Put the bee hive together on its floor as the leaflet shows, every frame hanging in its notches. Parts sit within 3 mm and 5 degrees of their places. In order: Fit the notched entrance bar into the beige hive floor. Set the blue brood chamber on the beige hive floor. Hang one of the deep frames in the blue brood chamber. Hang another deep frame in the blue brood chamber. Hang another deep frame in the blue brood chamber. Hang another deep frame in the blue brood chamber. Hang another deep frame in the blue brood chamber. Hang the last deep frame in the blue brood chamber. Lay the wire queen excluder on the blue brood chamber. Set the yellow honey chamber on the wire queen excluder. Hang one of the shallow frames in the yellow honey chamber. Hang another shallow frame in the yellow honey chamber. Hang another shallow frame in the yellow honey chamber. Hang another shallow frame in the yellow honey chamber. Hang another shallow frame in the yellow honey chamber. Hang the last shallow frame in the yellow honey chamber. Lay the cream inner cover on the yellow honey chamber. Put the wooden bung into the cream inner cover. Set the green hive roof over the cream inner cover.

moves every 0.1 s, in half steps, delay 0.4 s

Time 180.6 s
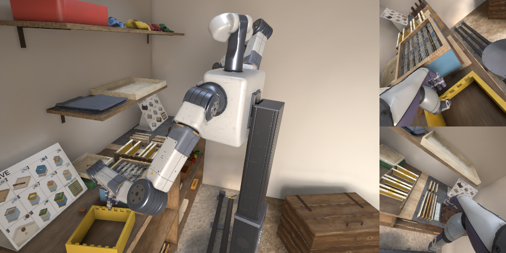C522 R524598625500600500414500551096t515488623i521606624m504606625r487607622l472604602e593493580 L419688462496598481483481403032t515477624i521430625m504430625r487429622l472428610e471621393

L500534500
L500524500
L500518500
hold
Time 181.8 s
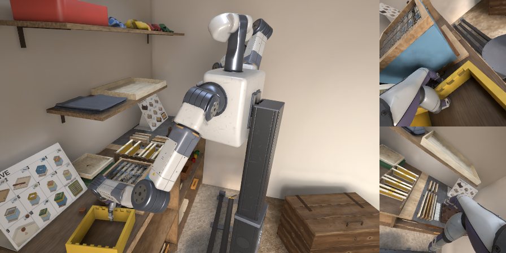C522 R524598625500600500414500551096t515488623i521606624m504606625r487607622l472604602e593493580 L419704462496598481483480403023t515472624i521433625m504434625r487434622l472432610e472626400

Lt500496500i500504500m500505500r500506500l501506500
Lt500496500i500504500m500503500r500506500l500506500
Lt499500500i500504500m500500499r500501499l500506499
hold
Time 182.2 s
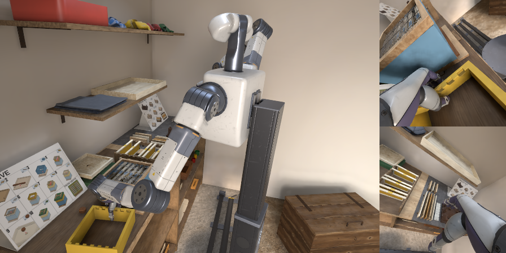C522 R524598625500600500414500551096t515488623i521606624m504606625r487607622l472604602e593493580 L419704462496598481484480403013t515467624i521437625m504440625r487441622l472439610e472626400

Lt501488496i499504498m500504498r501503499l500499500
Lt502477491i499509496m500508497r501503499l500498500
Lt504470487i499513494m500510497r501504499
Lr501505498
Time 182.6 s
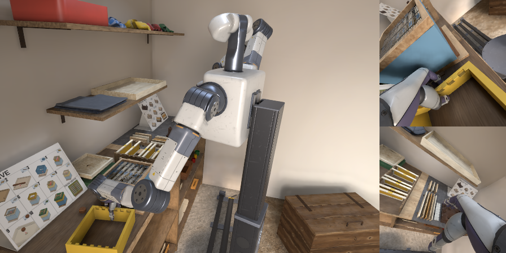C522 R524598626500600500414500551096t515488623i521606624m504606625r487607622l472604602e593493580 L419704462496598481483481403010t515466625i521440626m504441626r487444622l472446609e472626400

Lt503472488i499513495
Lr500504498
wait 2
L499494498
L496486498
L492476496
L491468495
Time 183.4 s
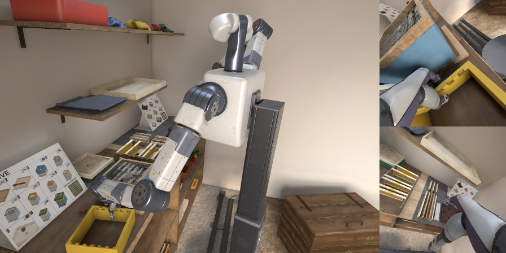C522 R524598625500600500414500551096t515488623i521606624m504606625r487607622l472604602e593493580 L419704462496598481483481403007t515464624i520442625m503443625r487445622l472445609e472626400

L492470496
L496478498m501509496r501502500
L497488500
L499496498497500500500
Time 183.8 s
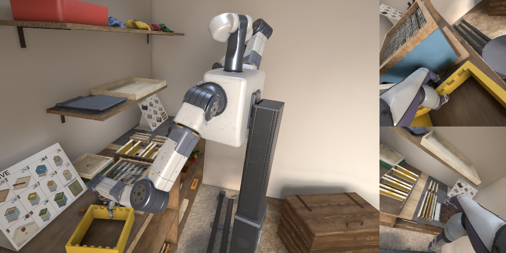C522 R524598625500600500414500551096t515488623i521606624m504606625r487607622l472604602e593493580 L418701462496598481483481403007t516464624i520441625m503443625r487445621l472445609e472625399

hold
hold
L500488500
L500474500497502500500t500472488
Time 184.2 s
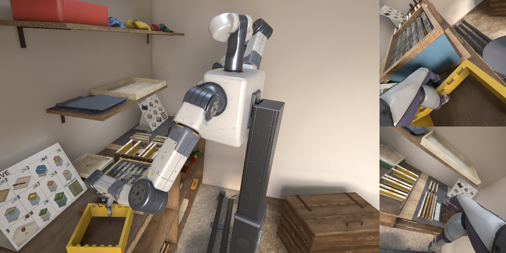C522 R524598625500600500414500551096t515488623i521606624m504606625r487607622l472604602e593493580 L417697461496598482484481403007t516464624i520441625m504443625r488446621l472445609e471624397

L500450497497504500500
L502430496497504500500
L503414500498506497500
L507404509498508497500
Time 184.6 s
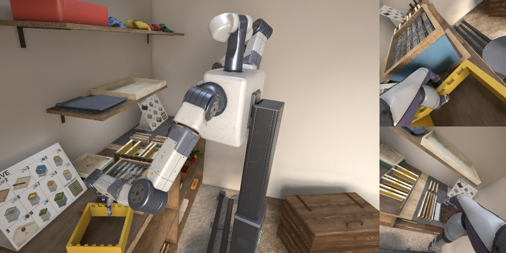C522 R524598625500600500414500551096t515488623i521606624m504606625r487607622l472604602e593493580 L417696461496598481483481403007t517464624i520441625m504443625r488447621l472445609e471623397

L511402527496510498500
L514410545496512498500
L519424566496512498500
L523438581494510499500m501509495r499500500
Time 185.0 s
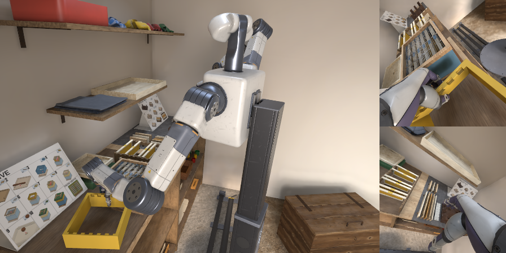C522 R524598625500600500414500551096t515488623i521606624m504606625r487607622l472604602e593493580 L417680461496598481479481404007t516464624i520441625m504443625r488446621l472445609e469619392

L523452591494508499500
L522462597496508501500e474518581
L523472598496508501500
L523480598496508501500
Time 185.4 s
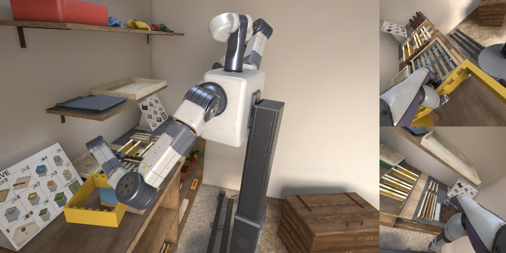C522 R524597625500600500414500551096t515488623i521606624m504606625r487607622l472604602e593493580 L421663472495598480471479407007t516464624i520441625m504443625r488446621l472445609e463616394

L523482601497508502500
L523486604497508502500t499473488m501510495
L523490604497508502500
L523496601497506502500
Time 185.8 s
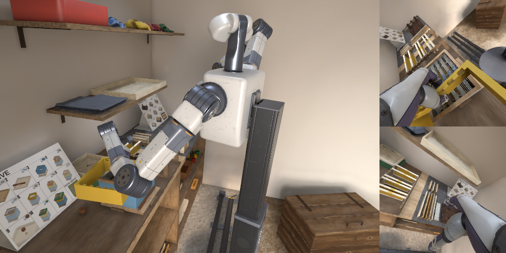C522 R524598625500600500414500551096t515488623i521606624m504606625r487607622l472604602e593493580 L425655492494597477466477409007t516464624i520441625m504443625r487446622l472445609e457619411

L522504597497506502500
L519510586498506501500
L516518566498506501500
L510522543
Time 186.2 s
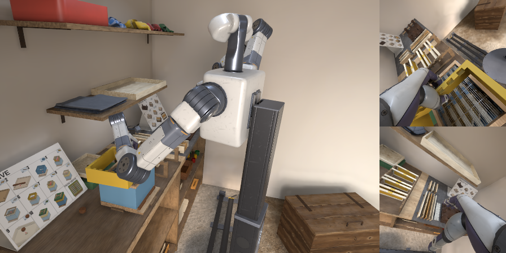C522 R524598625500600500414500551096t515488623i521606624m504606625r487607622l472604602e593493580 L430653514491597476461475412007t516464624i520441625m504443625r487446622l472445609e453620431

L505522519
L501518504500500503500
Le496498495
hold
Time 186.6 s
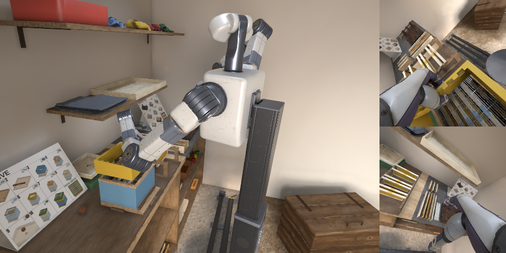C522 R524598626500600500414500551096t515488623i521606624m504606625r487607622l472604602e593493580 L433657531490596475457473414007t515464624i520441625m505443625r487445622l472445609e453618448

L500498500
hold
hold
L500500500498498501500
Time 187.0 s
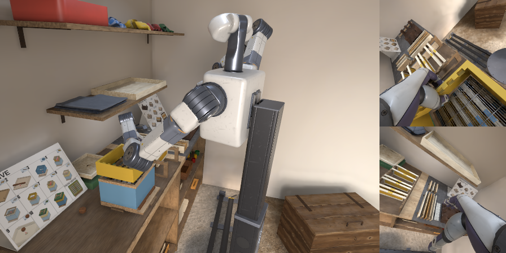C522 R524598625500600500414500551096t515488623i521606624m504606625r487607622l472604602e593493580 L433660532489596476457473413007t516464624i520441625m505443625r487445622l472445609e453618450

L502502499500496503500
L502506499500494503500
L500510500
L500514500498498501500
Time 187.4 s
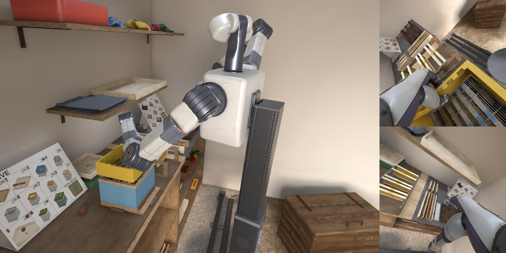C522 R524598626500600500414500551096t515488623i521606624m504606625r487607622l472604602e593493580 L434660533489596476458474413007t515464624i520441625m505443625r487445622l472445609e453618449

L500514500
L500514500
L500510500
L502506499
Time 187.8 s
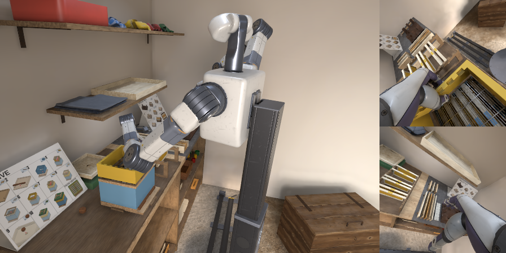C522 R524598625500600500414500551096t515488623i521606624m504606625r487607622l472604602e593493580 L433662532489596476461474412007t516464624i520441625m505443625r487445622l472445609e454619449

hold
hold
hold
hold
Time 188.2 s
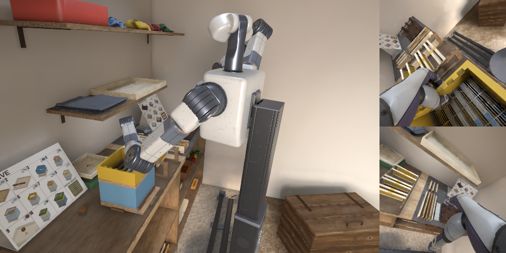C522 R524598625500600500414500551096t515488623i521606624m504606625r487607622l472604602e593493580 L433665532489596476461474412007t515464624i520441625m505443625r487445622l472445609e455619448

hold
hold
Lt498473488m500511495
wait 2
L500500500500500500500t499486495i500507498m500506497
Lt501500500i500501500m501500500r500501500
Lt500502500i500498500m501498500r500498500l500498500
Lt500504500i500496500m501495500r500495500l500495500
Lt500511499i500489500m500490500r500489499l500489500
Lt500513499i500486500m500488500r500485500l500486500
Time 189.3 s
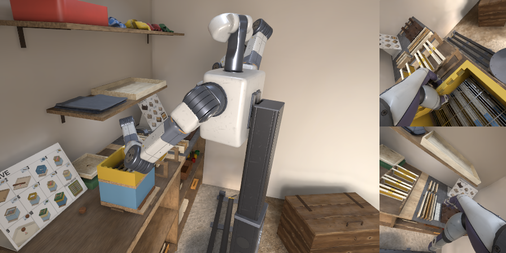C522 R524598625500600500414500551096t515488623i521606624m504606625r487607622l472604602e593493580 L434665532489597477461474412007t515464624i520441625m504443625r487445622l472445609e455620448

Lt500509499i501493500m499492500
Lt500503500i501499500r501493500l500492500
Lr501498500
hold
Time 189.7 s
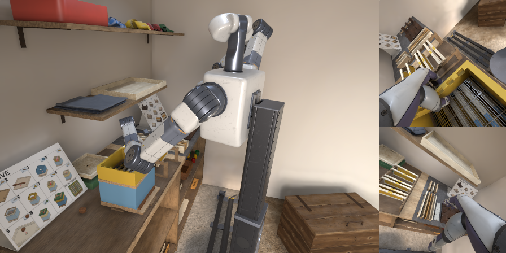C522 R524598625500600500414500551096t515488623i521606624m504606625r487607622l472604602e593493580 L434665532489596476461474412022t515472624i520434625m505436625r487438621l472438609e455620448

L500494500
L502486499
L500470500
L500452500
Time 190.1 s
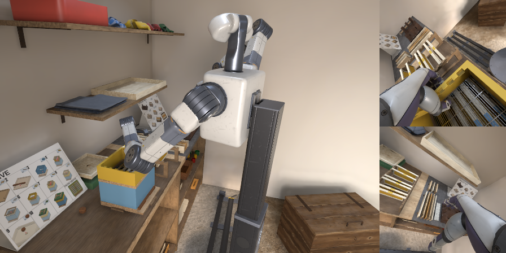C522 R524598625500600500414500551096t515488623i521606624m504606625r487607622l472604602e593493580 L434665532489596476461474412033t515478624i521430625m504430625r488429621l472427609e455620448

L500438500
L500432500
L500438500
L500458500
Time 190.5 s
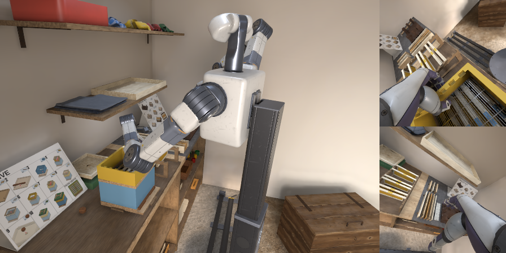C522 R524598625500600500414500551096t515488623i521606624m504606625r487607622l472604602e593493580 L434660532488596476461474412032t515477624i521430625m504430625r488429622l472427609e454619448

L500478500
L500490500
hold
hold
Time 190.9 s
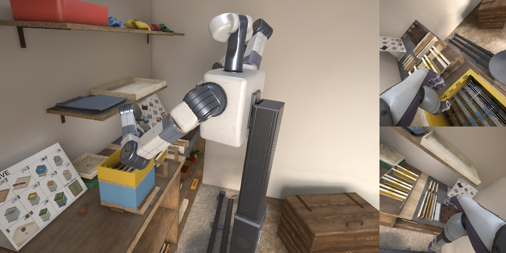C522 R524598625500600500414500551096t515488623i521606624m504606625r487607622l472604602e593493580 L434647532488596476461474412032t515477624i521430625m504430625r488429622l472427609e451616449

hold
L500502503
L499500506503500500500
L499498511507500502500
L496496518512500506500e494496492
L495494526518500506500e489490486
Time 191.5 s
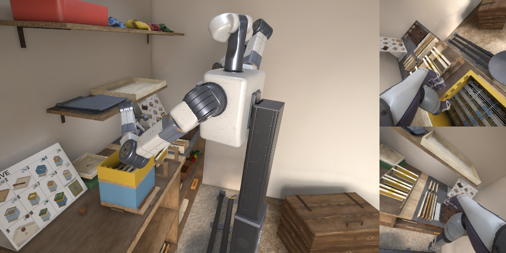C522 R524598625500600500414500551096t515488623i521606624m504606625r487607622l472604602e593493580 L434645532489596476461474412032t515477624i521430625m504430625r488429622l472427609e450615449

L495492532522498508500e486490483
L495490536527498509500e485490481
L499484541533500510500e484490477
L502480544535502509500e483486475
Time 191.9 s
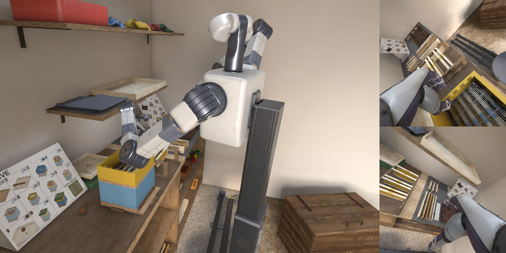C522 R524598625500600500414500551096t515488623i521606624m504606625r487607622l472604602e593493580 L433645535487597481461477411032t515477624i521430625m504430625r488429622l472427609e450614449

L504476545539502508500e482484474
L508472542542502505500e481484469
L512466539544502504500e483484468
L517462535545502503500e483482468
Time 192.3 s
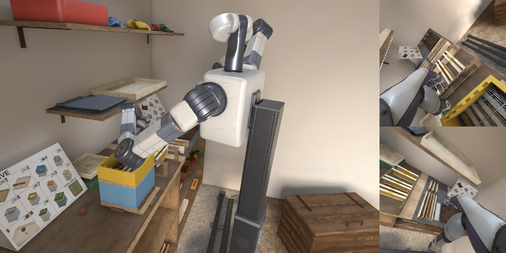C522 R524598625500600500414500551096t515488623i521606624m504606625r487607622l472604602e593493580 L432642544480598500463492407032t515477624i521430625m504430625r488429622l472427609e446612445

L519458528546502500500e483480465
L523458520544504498500e483478465
L524456512545504496500e485478464
L524454504545502493500e485478464
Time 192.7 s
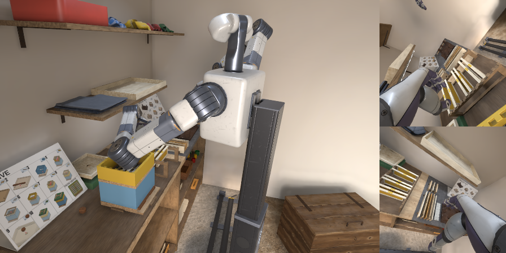C522 R524598625500600500414500551096t515488623i521606624m504606625r487607622l472604602e593493580 L434636554475593529461518410032t515477624i521430625m504430625r488429622l472427609e442608439

L522454496543502490500e486478465
L521454488540502489500e489478466
L516456482538502491500
L514460479535500490500
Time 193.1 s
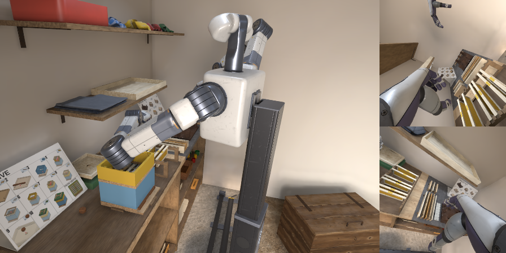C522 R524598625500600500414500551096t515488623i521606624m504606625r487607622l472604602e593493580 L439626560477578558460547421032t515477624i521430625m504430625r488429622l472427609e439604432

L510462477531500488500e495484474
L509466475527500489500e493480478
L504470476524498492500e492480481
L503478478519498492500e495488484
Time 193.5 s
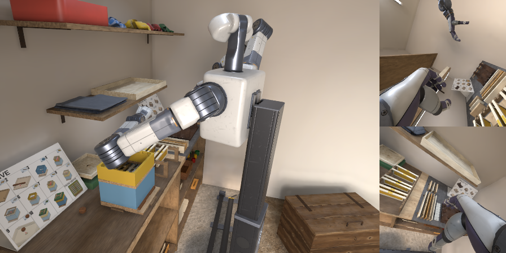C522 R524597625500600500414500551096t515488623i521606624m504606625r487607622l472604602e593493580 L443616558482558579463571440032t515477624i521430625m504430625r488429622l472427609e436599425

L501480482515500493500e496490485
L500486487511500494500e498494491
L499494493e499496496
L500500497502500499500e499498498
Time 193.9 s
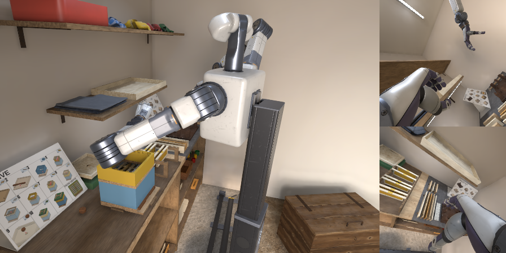C522 R524598625500600500414500551096t515488623i521606624m504606625r487607622l472604602e593493580 L445608554485542590469584456032t515477624i521430625m504430625r488429622l472427609e435596419

hold
hold
hold
L500498500
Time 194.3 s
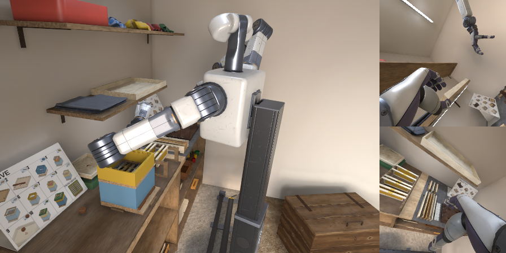C522 R524598625500600500414500551096t515488623i521606624m504606625r487607622l472604602e593493580 L445604551487535593473589463032t515477624i521430625m504430625r488429622l472427609e435594417

L501496502502498499500
L502492503506496498500
L504486505509492495500
L504480505511490494500
L502476503513486490500
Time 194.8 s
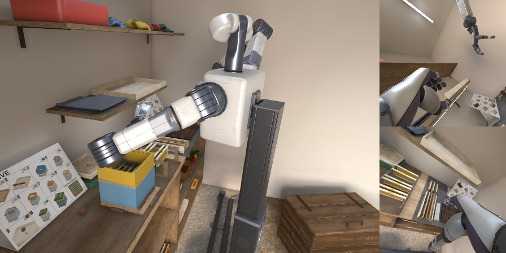C522 R524598625500600500414500551096t515488623i521606624m504606625r487607622l472604602e593493580 L445604550486534593473589463032t515477624i521430625m504430625r488429622l472427609e435594417

L496474501514480489500
L486474495515476486500e543558500
L477478487513472485500e552564498
L468486479509468483500e559566495
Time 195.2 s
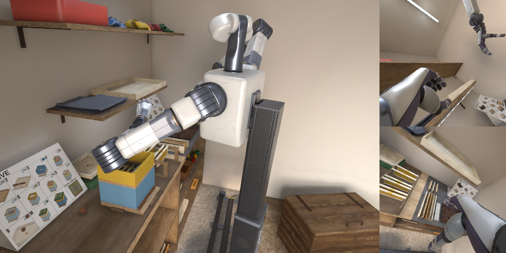C522 R524598625500600500414500551096t515488623i521606624m504606625r487607622l472604602e593493580 L446601551483529594477592467032t515477624i521430625m504430625r488429622l472427609e437599418

L459494471505464481500e567568491
L451506460503462478500e575566489
L444522447497460477500e583562483
L444534437493462478500e589556481
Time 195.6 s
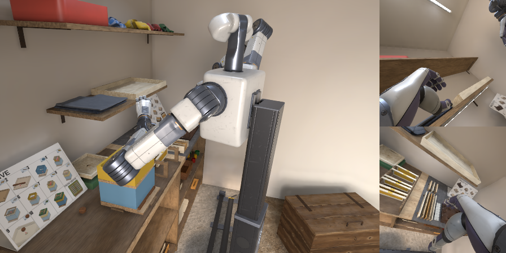C522 R524598625500600500414500551096t515488623i521606624m504606625r487607622l472604602e593493580 L442595550467522592494597475032t515477624i521430625m504430625r488429622l472427609e446610417

L445548426487462477500e595552479
L449560418484464477500e597544478
L455566413482468476500e596536476
L465568413478472479500e591526477
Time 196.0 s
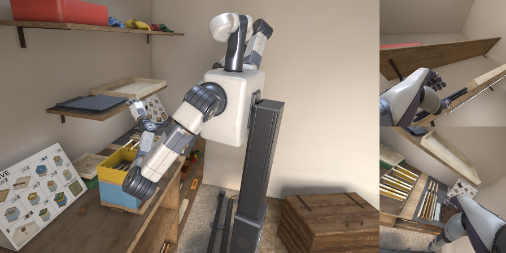C522 R524598625500600500414500551096t515488623i521606624m504606625r487607622l472604602e593493580 L430598540448529580518596476032t515477624i521430625m504430625r488429622l472427609e461624415

L475568413477474480500e587520478
L484566414478478482500e581512480
L491558423481484485500e572508482
L496550432483488488500e562504485
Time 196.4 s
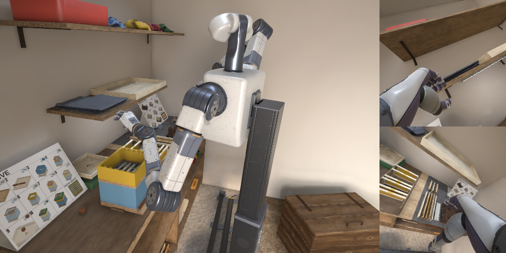C522 R524598625500600500414500551096t515488623i521606624m504606625r487607622l472604602e593493580 L419611521437548561540587472032t515477624i521430625m504430625r488429622l472427609e481633410

L498540446486490488500e547500489
L499528460490492490500e534498491
L502516476494496495500e522500496
L500508490
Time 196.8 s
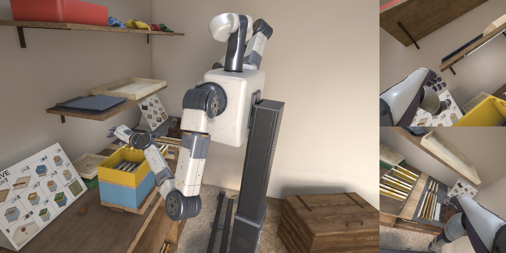C522 R524598625500600500414500551096t515488623i521606624m504606625r487607622l472604602e593493580 L416625502437565543555576467032t515477624i521430625m504430625r488429622l472427609e499636405

hold
L500500500
hold
hold
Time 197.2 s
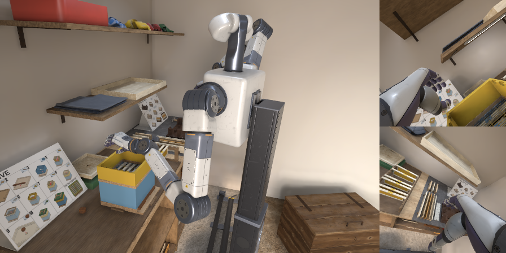C522 R524598625500600500414500551096t515488623i521606624m504606625r487607622l472604602e593493580 L416631494439571536561571464032t515477624i521430625m504430625r488429622l472427609e507636403

B501497498
B503491494
B505483488
B507474482
B509466477
B512458471
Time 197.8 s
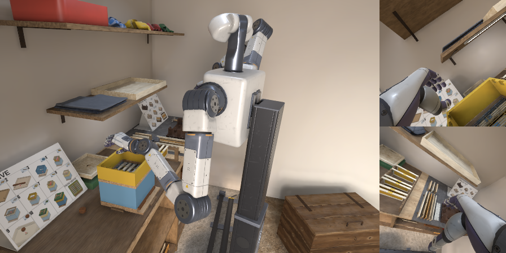C522 R524597626500600500414500551096t515488623i521606624m504606625r487607622l472604602e594493580 L416631495439571536561571464032t515477624i521430625m504430625r488429622l472427609e507636403

B516452467
B519448464
B521444461
B524440458
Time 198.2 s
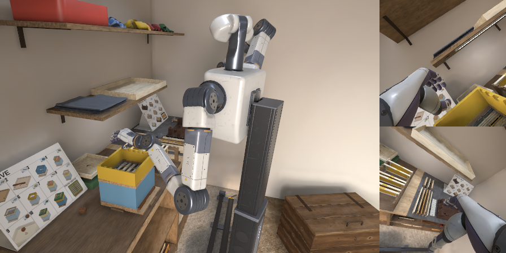C522 R532597634500600501416500554096t515488623i521606624m504606625r487607622l472604602e602493588 L419631508441571539560571462032t515477624i521430625m504430625r488429622l472427609e506636416

B527438457
B530438455
B533440456
B534441456
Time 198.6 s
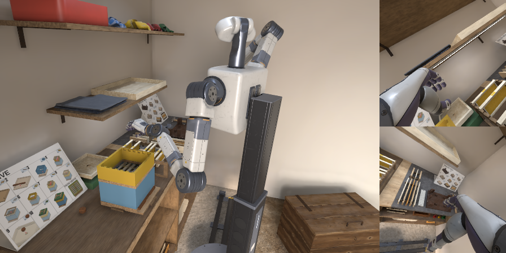C522 R558597662500600500423500564096t515488623i521606624m504606625r487607622l472604602e620493606 L431631550446571545554571455032t515477624i521430625m504430625r488429622l472427609e506636445

B534444458
B534449460
B533454462
B532459466
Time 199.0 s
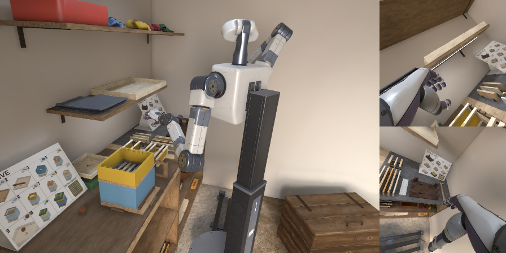C522 R588598691500600500432500574096t515488623i521606624m504606625r487607622l472604602e641493626 L447631597452571552548571448032t515477624i521430625m504430625r488429622l472427609e506636483

B530464470
B525471475
B520477479
B515483485
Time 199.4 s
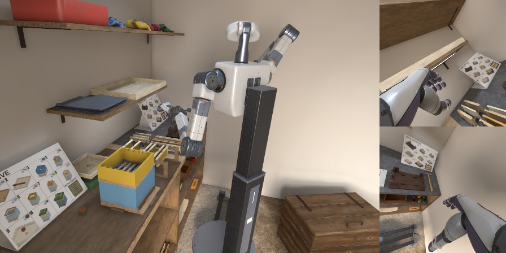C522 R612598712500600500441500581096t515488623i521606624m504606625r487607622l472604602e659493643 L461631634458571557542571443032t515477624i521430625m504430625r488429622l472427609e508636517

B510490491
hold
hold
hold
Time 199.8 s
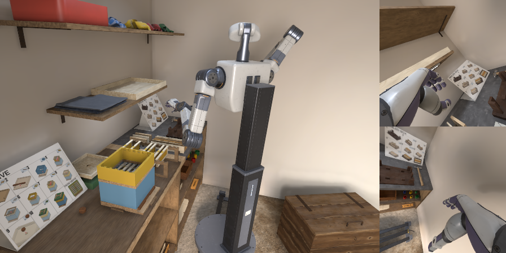C522 R631598728500600500449500586096t515488623i521606624m504606625r487607622l472604602e670493653 L474631665464571561536570439032t515477624i521430625m504430625r488429622l472427609e509636540

hold
hold
hold
hold
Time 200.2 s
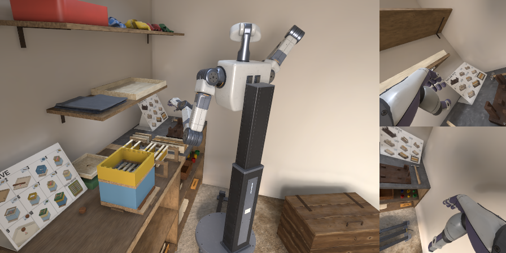C522 R635598730500600500450500587096t515488623i521606624m504606625r487607622l472604602e672493656 L476631670465571561535571439032t515477624i521430625m504430625r488429622l472427609e509636545

hold
hold
hold
hold
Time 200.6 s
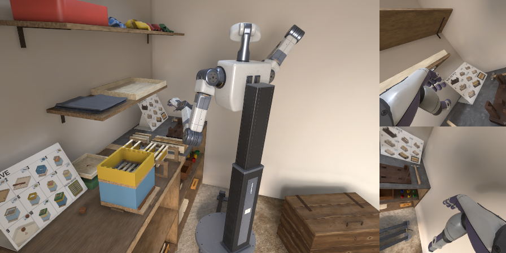C522 R635598730500600500450500587096t515488623i521606624m504606625r487607622l472604602e672493655 L476631669465571561535571439032t515477624i521430625m504430625r488429622l472427609e509636545

Li500498501
Lt500508502i499489503m500508496r500506498l501501500
Lt499520502i496477502m501523477r501519486l503514496
Lt500530499i495471498m502524462r502530466l507531479
